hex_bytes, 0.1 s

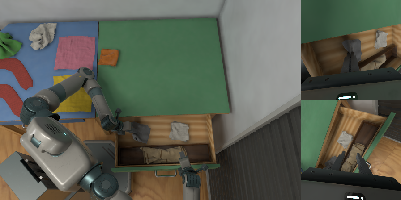R 193 1476 189, -2 85 53, 34 50 -80, 46. L -85 1613 370, 51 86 2, 86 -51 -2, 2. Base. Camera 2357, 1 94 34, 100 -1 0

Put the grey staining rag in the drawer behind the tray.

800800800800800800A387FD7A48098357FC800FFF800800800
